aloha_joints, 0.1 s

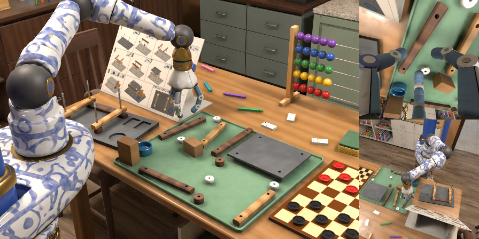R joints -17 68 -66 94 67 67 50, 520 -202 85, -1 1 -100, -46 -89 0, 46, tips 0 -31 146, 27 15 146, -27 15 146. Torso joints 532. Base. Camera -786 -801 840, 79 37 -48, 41 -91 -4
[-0.295, 1.184, -1.145, 1.635, 1.170, 1.162, 0.880, 0.32, 0.000, -0.031, 0.146, 0.027, 0.015, 0.146, -0.027, 0.015, 0.146, 0.532, 0.000, 0.000, 0.000]

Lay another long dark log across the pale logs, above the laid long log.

[-0.286, 1.194, -1.136, 1.634, 1.182, 1.147, 0.877, 0.32, 0.000, -0.030, 0.146, 0.026, 0.015, 0.146, -0.027, 0.015, 0.146, 0.532, 0.000, 0.000, 0.000]
